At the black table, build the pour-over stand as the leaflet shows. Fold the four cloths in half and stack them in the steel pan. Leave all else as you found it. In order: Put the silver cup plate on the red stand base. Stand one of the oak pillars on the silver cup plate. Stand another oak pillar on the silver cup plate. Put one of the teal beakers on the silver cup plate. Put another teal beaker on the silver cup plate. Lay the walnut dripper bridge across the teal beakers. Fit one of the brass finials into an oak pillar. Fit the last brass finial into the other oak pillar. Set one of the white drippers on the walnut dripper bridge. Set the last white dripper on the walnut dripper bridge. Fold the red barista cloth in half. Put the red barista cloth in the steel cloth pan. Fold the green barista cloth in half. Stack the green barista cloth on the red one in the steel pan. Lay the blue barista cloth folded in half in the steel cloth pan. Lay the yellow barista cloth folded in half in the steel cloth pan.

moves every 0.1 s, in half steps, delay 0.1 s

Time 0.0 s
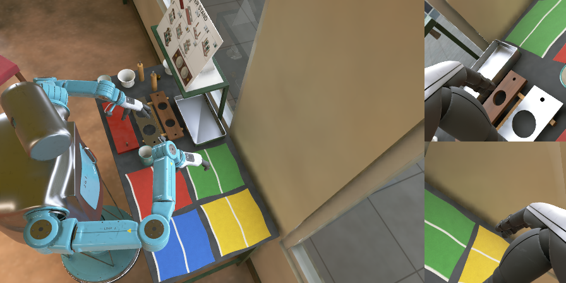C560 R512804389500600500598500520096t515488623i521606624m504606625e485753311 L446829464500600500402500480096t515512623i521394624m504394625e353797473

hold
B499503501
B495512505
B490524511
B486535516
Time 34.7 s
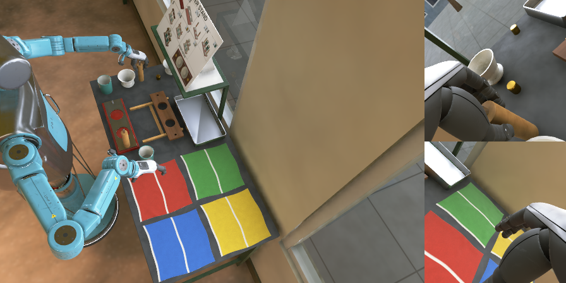C560 R469810382500600500592500539096t515488623i521606624m504606625e423751304 L439852559500600500408500461022t516473624i521436625m504436625e347795533

hold
hold
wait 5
L501486497
L504472492
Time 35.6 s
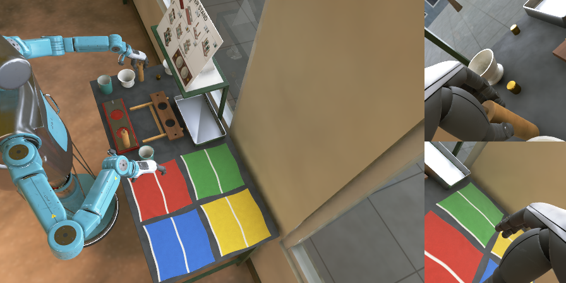C560 R469810382500600500592500539096t515488623i521606624m504606625e423751304 L439852559500600500408500461021t516472624i521436625m504436626e347795533

L505458484
L506454473
L507456458t502469488i499519492m500513494
L509464443t503466486i499522491m500514494
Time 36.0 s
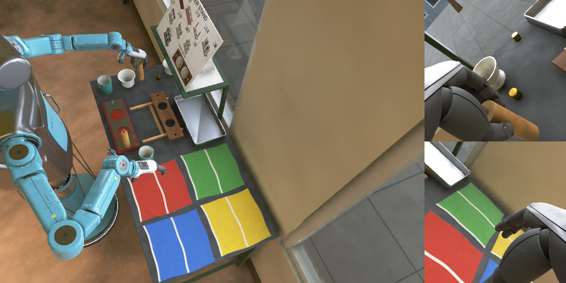C560 R469810382500600500592500539096t515488623i521606624m504606625e423751304 L440844556500600500408500461021t516472624i521436625m504436626e346793534

L510472434t504462483i498524490m501515493e502502499
L510476434
L504478436
L497478434
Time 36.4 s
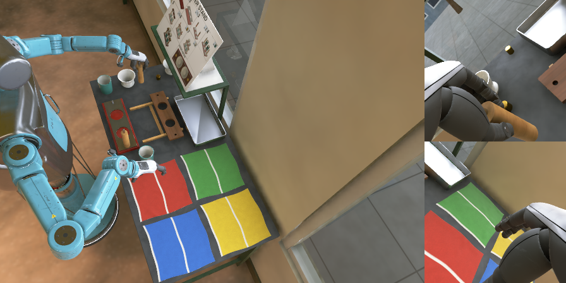C560 R469810382500600500592500539096t515488623i521606624m504606625e423752304 L442838543500600500408500461021t516473624i517437625m503436625e347794534

L482484437
L465490444t501462483i504524490
L451494453
L443496460
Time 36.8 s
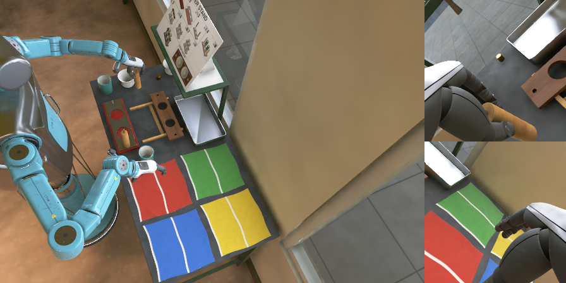C560 R469810382500600500592500539096t515488623i521606624m504606625e423752304 L439834530500600500408501461021t517473624i515437624m504437625e344796533

L442498462
L442498462
L442498462t500462483
L439498461
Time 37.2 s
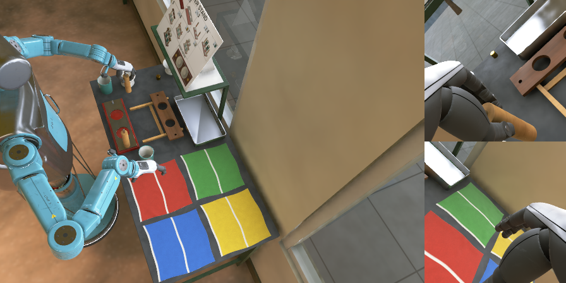C560 R469810382500600500592500539096t515488623i521606624m504606625e423752304 L426834522501600500408501461021t517473624i516437624m504437625e334796534

L439498461
L442500464t499462483
L450504468
L458508474
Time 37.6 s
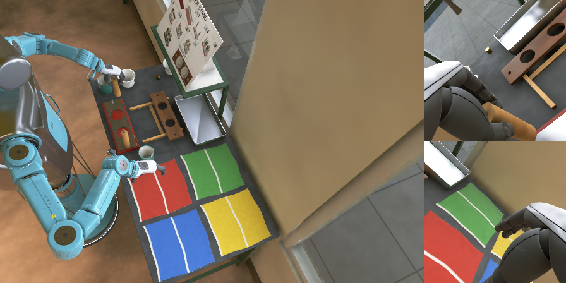C560 R469810382500600500592500539096t515488623i521606624m504606625e423752304 L414833514501600500408501461021t516473624i516437624m504436625e325795535

L474514483
L489518491
L497514499
L500506500
